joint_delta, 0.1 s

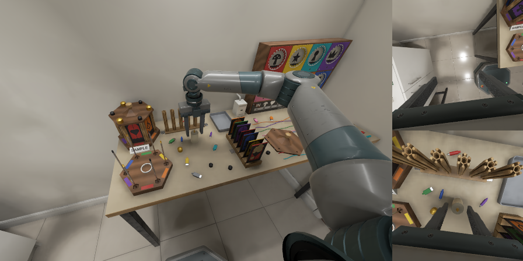R joints 93 33 -92 99 -88 89 -115, 619 -153 63, 0 0 -100, 0 -100 0, 58. L joints -7 118 19 101 119 -94 18, 458 536 295, 0 0 -100, 0 -100 0, 128. Torso joints 596. Base. Head -16 42. Camera 135 -22 527, 71 -21 -67, -27 -96 0

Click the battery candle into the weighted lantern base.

R489501495502488490502500 B500500500
